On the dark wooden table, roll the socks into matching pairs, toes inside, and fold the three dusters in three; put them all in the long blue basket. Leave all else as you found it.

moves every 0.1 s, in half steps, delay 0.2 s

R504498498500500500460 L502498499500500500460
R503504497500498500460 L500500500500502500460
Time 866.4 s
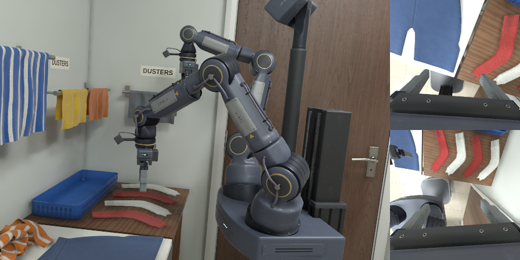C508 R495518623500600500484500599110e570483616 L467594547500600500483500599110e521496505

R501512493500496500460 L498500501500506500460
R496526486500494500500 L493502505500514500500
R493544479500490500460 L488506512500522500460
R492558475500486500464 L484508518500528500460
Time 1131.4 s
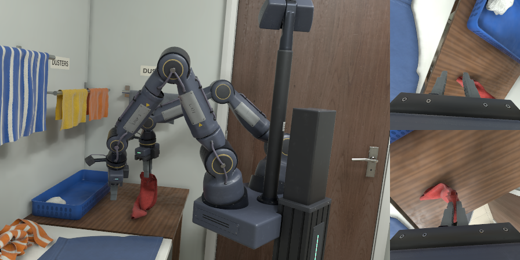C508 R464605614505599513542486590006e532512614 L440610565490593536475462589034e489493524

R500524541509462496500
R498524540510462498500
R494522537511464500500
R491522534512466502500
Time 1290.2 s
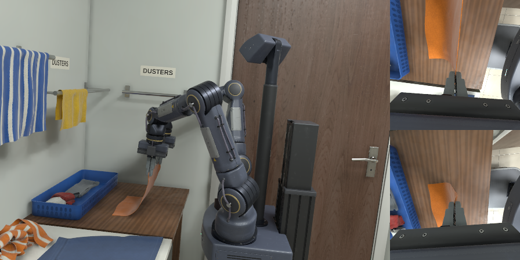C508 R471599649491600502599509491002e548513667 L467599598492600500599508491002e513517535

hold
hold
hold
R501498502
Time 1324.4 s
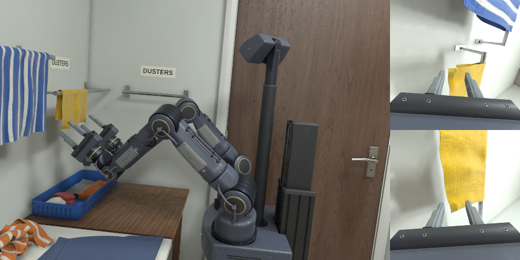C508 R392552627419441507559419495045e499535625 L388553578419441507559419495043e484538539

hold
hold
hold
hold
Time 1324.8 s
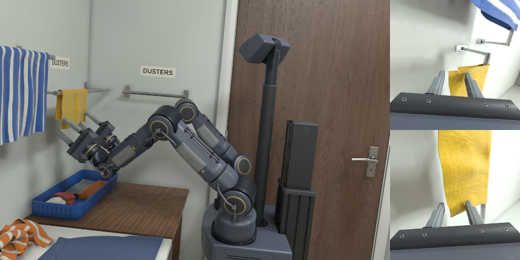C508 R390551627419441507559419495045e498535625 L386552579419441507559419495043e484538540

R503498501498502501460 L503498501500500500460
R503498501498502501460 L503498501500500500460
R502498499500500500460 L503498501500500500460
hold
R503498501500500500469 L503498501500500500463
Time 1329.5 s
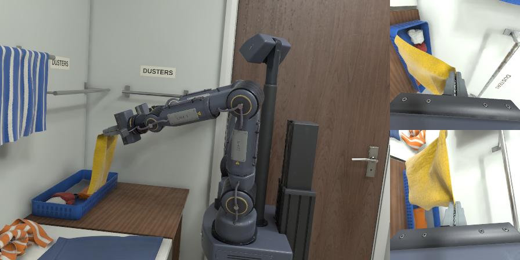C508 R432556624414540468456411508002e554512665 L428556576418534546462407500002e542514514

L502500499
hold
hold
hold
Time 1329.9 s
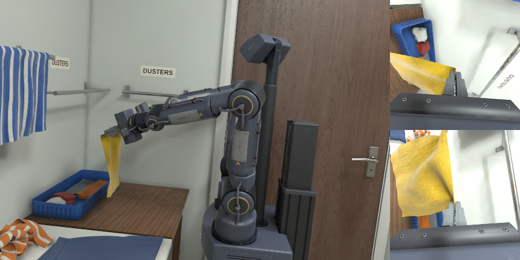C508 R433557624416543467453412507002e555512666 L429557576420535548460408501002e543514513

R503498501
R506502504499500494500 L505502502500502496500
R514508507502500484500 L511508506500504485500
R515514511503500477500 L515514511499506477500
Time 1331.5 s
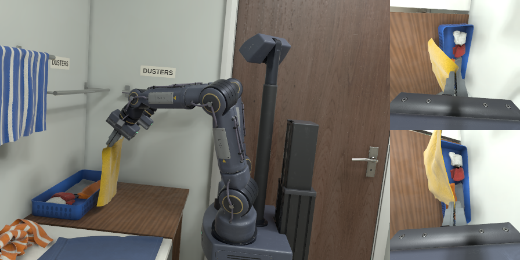C508 R433569637443582490418444507002e545510653 L429570587450581531417445511002e523514523

R486522523512508477500 L486522523479488481500
R487518521511506480500 L486518519482490484500
R493510514508504483500 L492510512488492488500
R497504508504502485500 L496504506491494489500
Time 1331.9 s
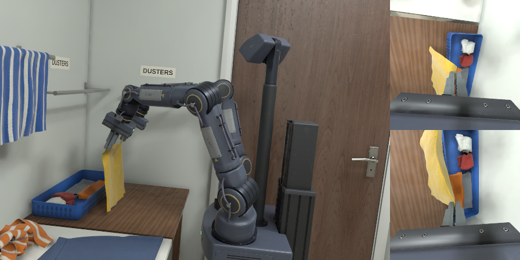C508 R430574643457590500410457509002e535512645 L426574592460591513409459509002e512517535

R501500502499500487500 L501500502491498489500
R500500500498500490500e477508488 L503500501493498490500
R502498499499500494500
R502498499500500496500 L502498499498500496500
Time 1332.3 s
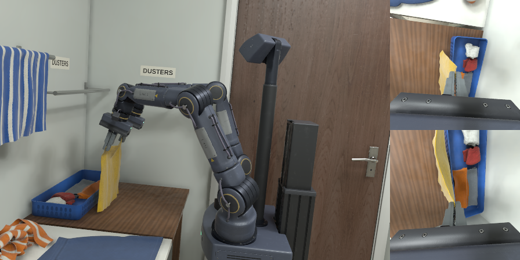C508 R429576644467594503406467509002e527514641 L425576594468595504406468508002e506520543

hold
hold
hold
R504498498
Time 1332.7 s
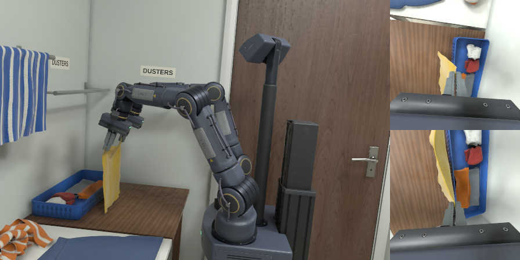C508 R429576644469595503405469509002e526515641 L425576594470595503405469509002e505520544

hold
hold
hold
hold
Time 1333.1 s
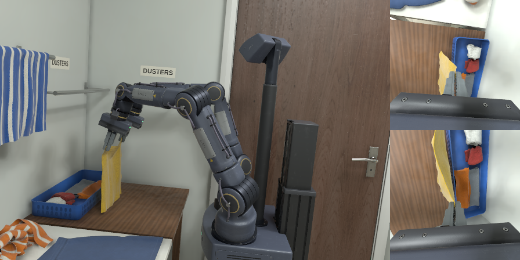C508 R429576644469595503405469509002e526515641 L425576594470595503405469509002e505520544

hold
hold
hold
R509502501 L508502499
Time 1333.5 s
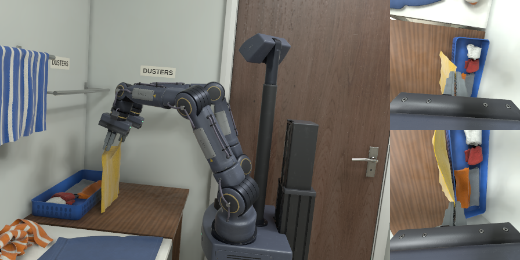C508 R429576644469595503405469509002e526515641 L425576594470595503405469509002e505520544

R517504499499498498500 L516504497499500498500
R530510500500498496500 L532510497498500496500
R540514498499500494500 L542514497500498496500
R549518498499500494500 L549518497499498494500
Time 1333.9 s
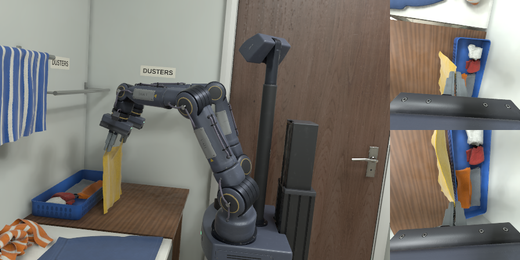C508 R431576644470595502405470508002e527514641 L426576593470595503405470509002e505520543

R554518499499500494500 L552518495499500494500
R554520499501500493500 L553520497499500492500
R553522497501500491500 L553520497499500492500
R552522495501500491500 L553522497499500492500
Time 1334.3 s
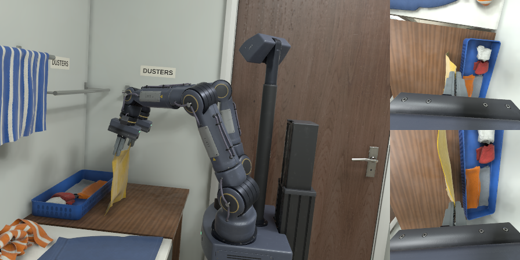C508 R442581644474597502404474508002e534512645 L437581593474597502404474508002e511517540

R551522498498500490500 L550524496499500492500
R550524496499500492500 L550524496501500491500
R549526497501500491500e520498507 L549526497501500491500
R548528495501500491500e517498504 L548528495501500491500
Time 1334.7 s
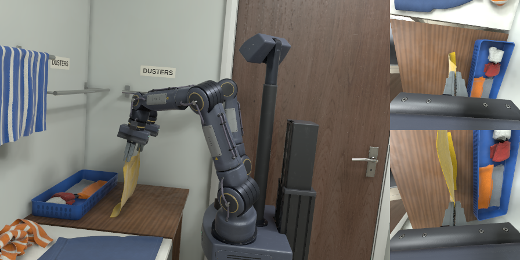C508 R451585644480598502402480509002e539511647 L446585592479598501403479508002e514516538

R546530496499500492500e517498508 L546530496499500492500
R544532496499500492500 L544532496499500492500
R546532496499500492500 L544532496499500492500
R544532496499500492500 L543532495499500492500
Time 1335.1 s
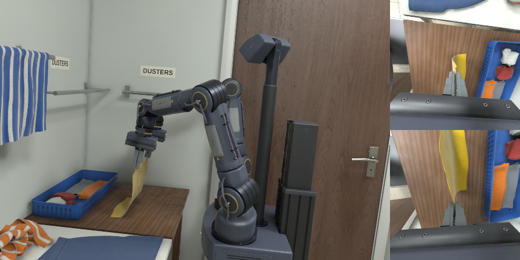C508 R460591643485599501402485509002e543510649 L455591591485599501402485508002e517515536

R540530496499500494500 L540528496499500494500
R531522496500500496500 L532522497500500496500
R521512498500500496500 L521514498500500496500
R511504500
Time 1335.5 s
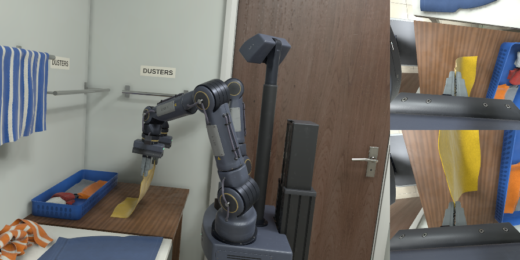C508 R468598642490599501401490509002e546510652 L463598591490599501401490509002e518514535

hold
hold
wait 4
R497500499 L498500501
R494500501 L494500502
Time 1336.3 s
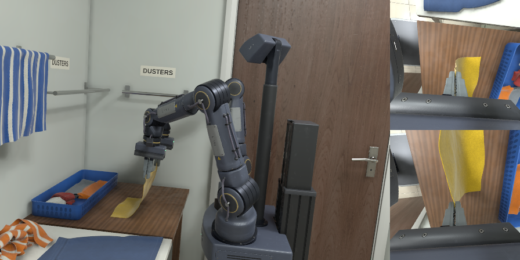C508 R470599642491600501401491509002e546510653 L465599590491600501401491508002e519514534

R484502503499500498500 L484502503501500497500
R476502504498500496500 L476502504500500496500
R470502506500500496500 L470504506500500496500
R468504507500500496500 L470504506500500496500
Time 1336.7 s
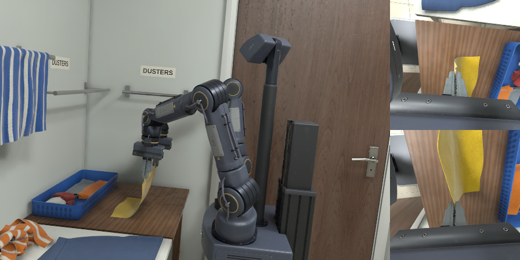C508 R466600642493600500401493509002e542510650 L462600591493600501401493509002e516515536

R468506507500500496500 L470504506500500496500
R469508504498500496500 L469508504500500496500
R471512504498500496500 L472514505498500496500
R474516505500500496500 L474518505498500494500
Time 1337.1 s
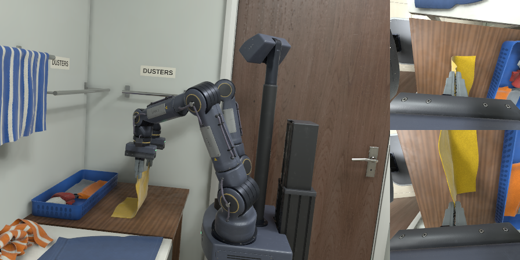C508 R460601644496600501400496509002e536511646 L456601592496600501400496509002e512517538

R476520504499500494500 L474520505499500494500
R475522502499500494500 L475520502500500496500
R475522502e456518479 L475522502500500496500
R476520504500500496500 L476522504500500496500
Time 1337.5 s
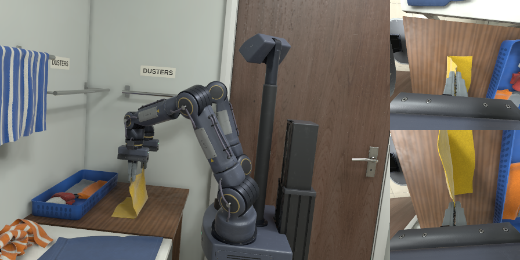C508 R454605645500600500400500509002e526515642 L450605593500600500400500508002e504521543

R476520504500500496500 L476522504500500496500
R476522504499500494500 L476522504500500496500
R475522502 L475522502500500496500
R473520503498500496500 L473520503500500496500
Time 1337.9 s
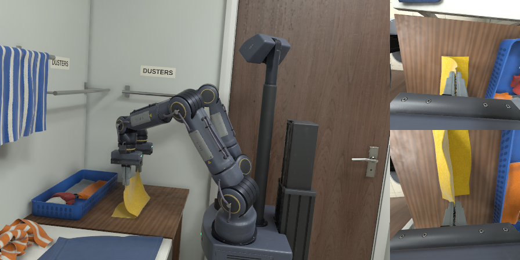C508 R449610645504600500400504509002e518518639 L444610594503600500400503509002e498525546

R473518503 L473518503498500496500e467528510
R473518503499500498500 L473518503
R473518503501500497500 L472518501499500498500
R470518502 L470518502501500497500
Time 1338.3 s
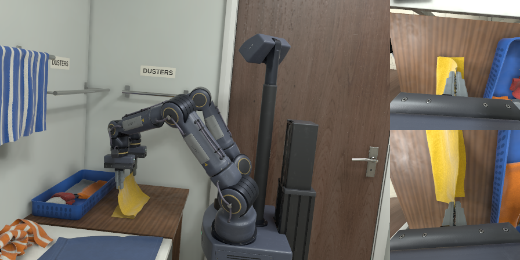C508 R443614646506600499401506508002e511523638 L438614595506600499401506508002e492530548

R470518502 L470518502
R472518501499500498500 L473518503
R471516504 L471516504
R471514504500500500500 L470516502
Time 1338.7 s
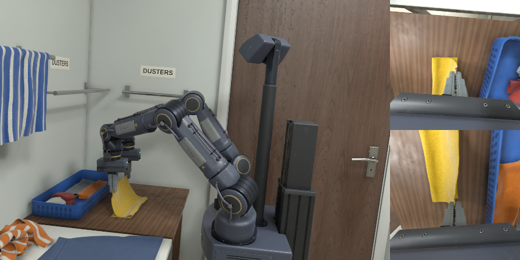C508 R436618647508600499401508508002e504528638 L432618596507600500401507508002e487535551

R468512503500500504500 L470514502499500503500
R472512501 L472510501500500504500
R479506502502500504500 L479506502
R487504501502500504500 L487504501501500502500
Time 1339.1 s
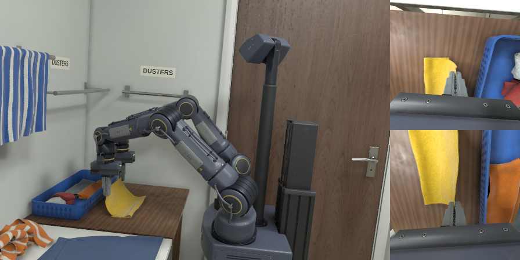C508 R430621647506600499401506508002e498532638 L426621596506600499401506509002e484539553

L496500500
L499498498
hold
hold
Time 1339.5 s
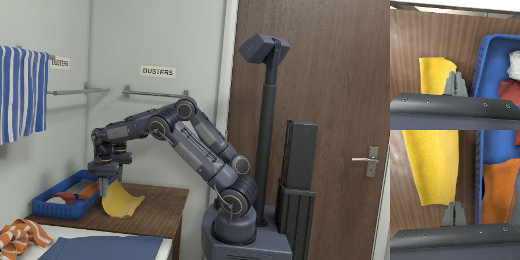C508 R428622648505600500400505508002e498533638 L424622596505600500401505509002e483541554

R506498499 L506498499501500502500
R511496500499500503500 L511496500500500504500
R519494498501500506500e518482492 L519494498501500508500
R525494498502500510500 L524496496500500511500
R530494498502500510500 L528496495500500511500
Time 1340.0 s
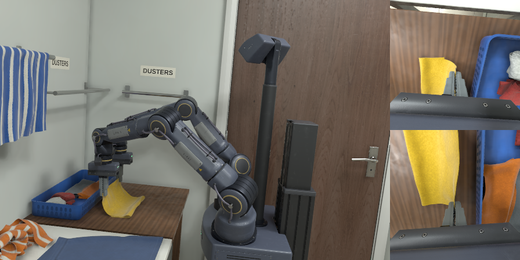C508 R429622648504600499400504508002e498532638 L424622596504600500400504509002e484539553

R530496500500500511500 L529496496500500511500
R530498498501500513500 L529498496501500513500
R530502498501500513500 L531502496501500513500
R529506496501500513500 L530506498501500513500
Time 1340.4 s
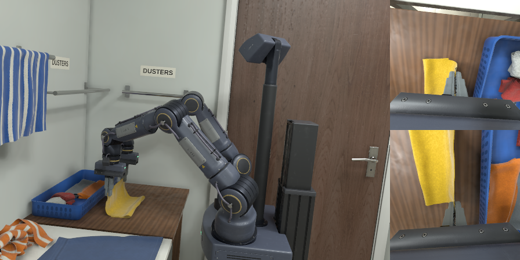C508 R434621647497600500400497509002e505526637 L429621596496600500400496509002e489533551

R528508499501500513500 L528508499501500513500
R528510499501500513500 L527510497500500511500
R527510497500500511500 L529510496500500511500
R527514497500500511500 L527514497503500512500
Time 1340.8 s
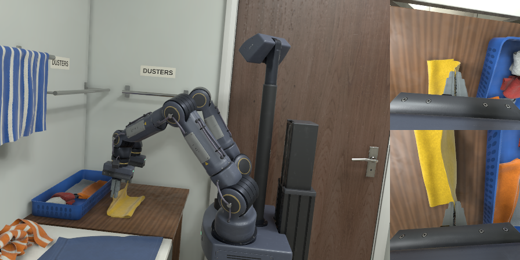C508 R440622647488599501401488508002e512521638 L435622595487599501401487508002e495528549

R524516496500500511500 L525518498503500512500
R523518497502500510500 L521518498500500511500
R521520498502500510500 L522520500500500511500
R519522498500500511500 L521520498500500511500
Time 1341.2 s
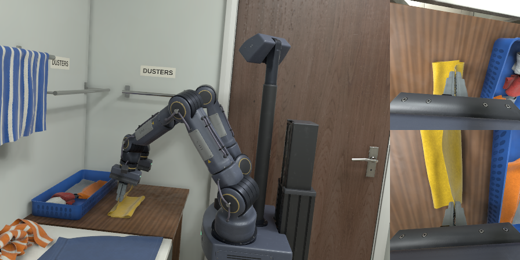C508 R445625647480598501402480508002e517518639 L440625594480598502402479508002e500524549

R519522498500500511500 L521522498500500511500
R517524499500500511500 L517524499499500509500
R513524499502500510500 L517524499501500508500e504500514
R511526500501500508500 L514524498501500508500
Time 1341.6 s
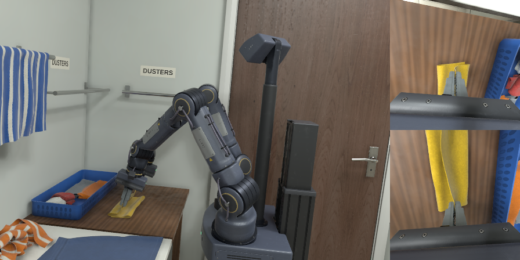C508 R448630646473596502404473508002e519517640 L444630594472596502404472508002e503522551

R510524498501500506500 L514524496501500508500
R508516499500500504500 L511518500
R506510498500500504500 L508510499500500504500
L504504498
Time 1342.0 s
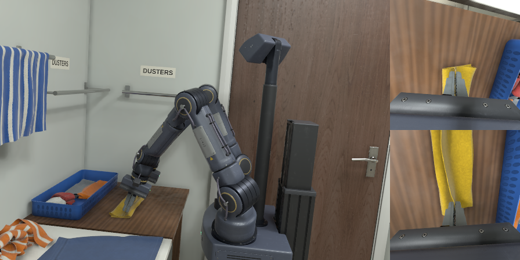C508 R451635646468595503406468508002e518518640 L447635594467594503406467508002e504522555

hold
hold
L502498499
R501498502500500500522 L502498499500500500522
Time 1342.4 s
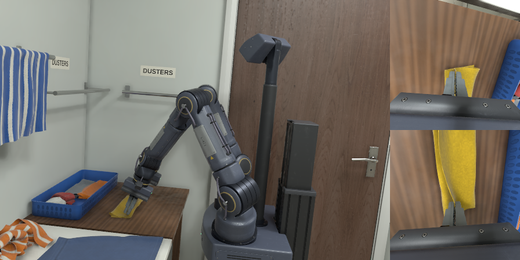C508 R451637646466594503406466508002e517518640 L448637594465594503407465508002e505522557

hold
hold
hold
hold
hold
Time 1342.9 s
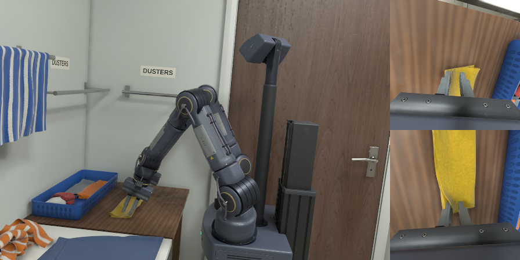C508 R451637646466594503406466508021e517518640 L448637594466594503406466508024e505522557

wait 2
R506494498500500496500 L504494500500500496500
R510488498501502491500 L506488499500502489500
R513482499500504485500 L508482499499504483500
R515480500498510481500e504498485 L508478499498510479500
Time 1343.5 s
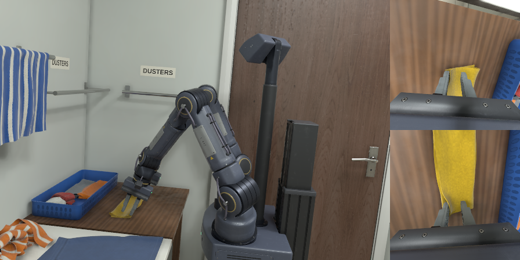C508 R452636646469595503405469508024e518518639 L448636594469595503405469509024e504522555

R509482501495520483500e498504479 L504482500497520482500
R501490502495526487500 L500490500496526486500
R498496501497520493500 L498494501497520493500
hold
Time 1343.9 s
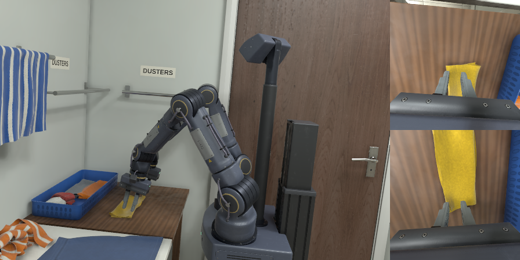C508 R453633646479598503404479518024e519518637 L449633594480598503404480518024e501523549

hold
R503498501500500500500
L502500499
hold
hold
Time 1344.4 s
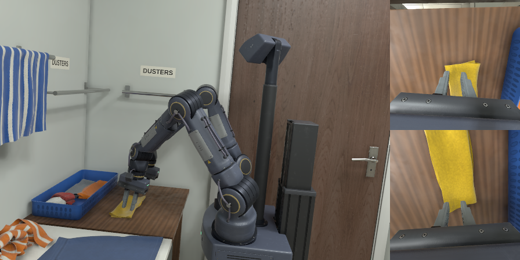C508 R453633646482598503405482524024e518519635 L449632594482598503405482524024e499524547

R498496501498514496522 L498498501498516496522
R496496502497530493500 L496496502497530493500
R494496501495538489500 L494494502496538491500
R496494500493538490500 L496494502493538490500
R494494502494538492500 L494494502493538490500
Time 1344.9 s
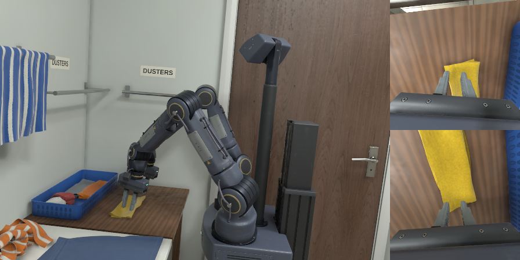C508 R453632647485599504407484533024e517519634 L448632594485599504407485534024e497526546

R496494502496538491500 L494494502496536491500
R496496502495536489500 L494496501496536491500
R494494501495536489500 L496496500496538491500
R494496502494538492500 L494496502496538491500
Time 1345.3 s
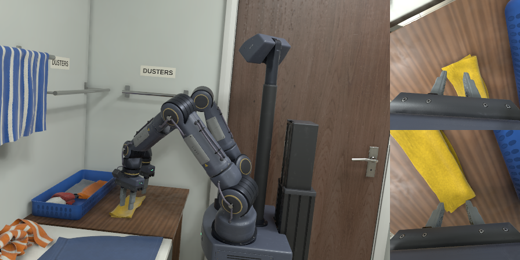C508 R451631647494600503420493560046e512522629 L446631595494600503420493560046e492530544

R496498502495538493500e481516482 L496498502497538493500e477520492
R497502503497538497500 L496500502498538496500
R496504502497538499500 L497504499500538500500
R498506501497538499500 L496506500503538501500
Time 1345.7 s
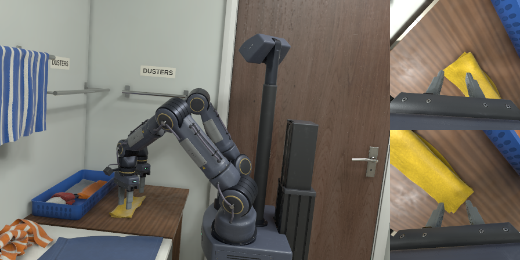C508 R450631647500600500436500577046e510525628 L445631595500600501436499577046e489532543

R499506503497538499500 L496506500503538501500
R497506503497540499500 L496506502503540501500
R497506503497538499500 L498506501503538501500
R498508501497538499500 L498508501503538501500
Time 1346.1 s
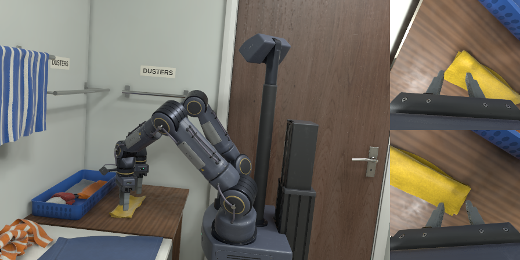C508 R449632648501600498463502593046e507527625 L444632595500600502463498593046e486535540

R498506501498538501500 L498508501503538501500
R497506503498538501500 L496508502503538501500
R497506503497536499500e488514488 L496504502503536501500
R499506503497530499500 L497504499503530501500
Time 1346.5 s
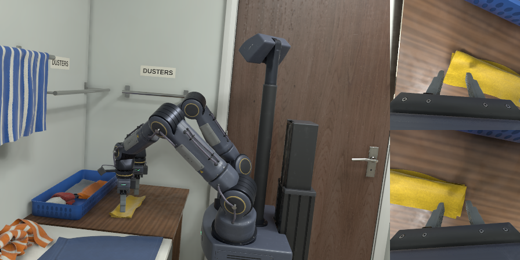C508 R448634648501600497486503599046e505529624 L443634595501600504487496599046e485537539

R500502500498520501500 L500502500501520502500
R502500499500510500500 L502500499501510502500
L503500501
hold
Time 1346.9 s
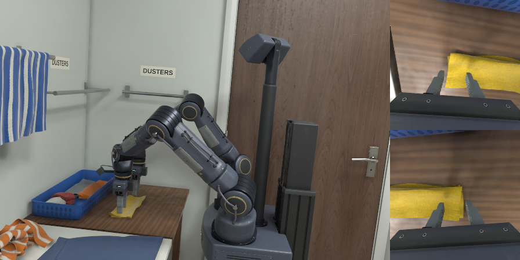C508 R447635649500600495507505600046e504530622 L442635595501600505507495600046e483539537

hold
R503504501 L502504499
R503508501 L501508502
R504514500498500501500 L501514502
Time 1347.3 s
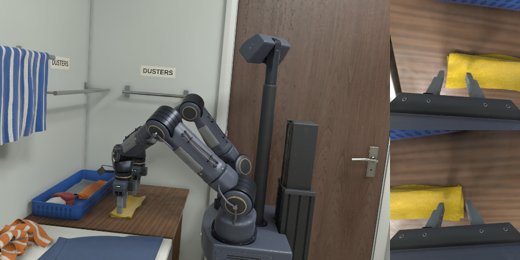C508 R447635649500600495509505600046e504531622 L443635596500600505509495599046e483539537

R504516500 L501516502500498500500e488514503
R504514500 L501516502e488514503
R504512500 L501512502e491512504
L501506502e493506505
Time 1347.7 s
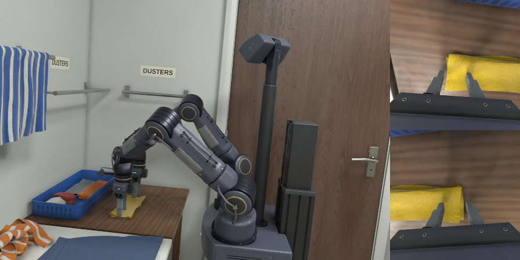C508 R448638649500600494509506599046e503531622 L442638596501600505509495599046e482540538

R503502501 Le496504502
hold
hold
L502498499
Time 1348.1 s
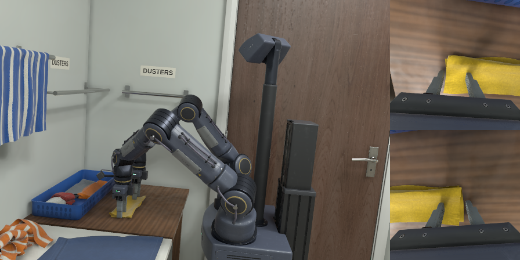C508 R448640649500600494509506599046e502532622 L442640596501600505508495600046e481541538

R502500499 L502502499
R502502499 L502504499
R502506499 L502506499
R502506499 L503504501
R502504499 L503504501
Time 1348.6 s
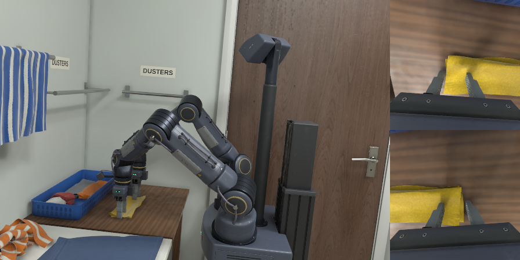C508 R448640649500600494509506599046e502532622 L442640596501600505508495600046e481542538

R502504499 L503506501
hold
L503504501
hold
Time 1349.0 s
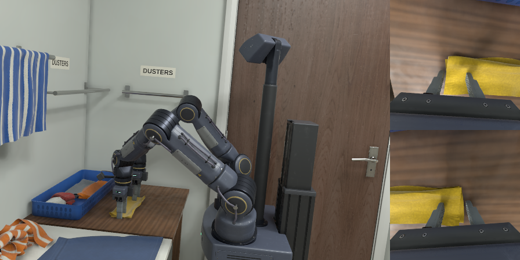C508 R448641649500600495509505599046e501532622 L442641596500600505508495600046e481542538

R502506499 L503504501500500500500
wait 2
R502504499500500500460 L501504502500500500460
R501504497501500502460 L502504504500500500460
R501504493501500502460 L501504508500500500460
R501504487 L504504514
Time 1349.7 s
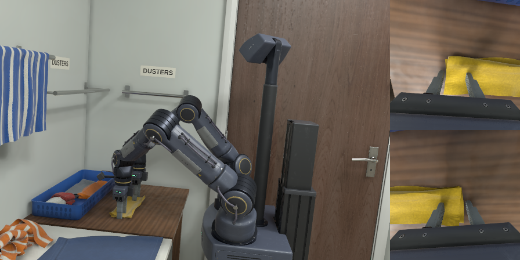C508 R448641649500600495509505600046e502533622 L442641596500600504508496600046e481542539

R500504480 L503504518
R500504485502500499490 L504502520
R501504487502500499490 L504502520
R501504487500500500490 L504502516
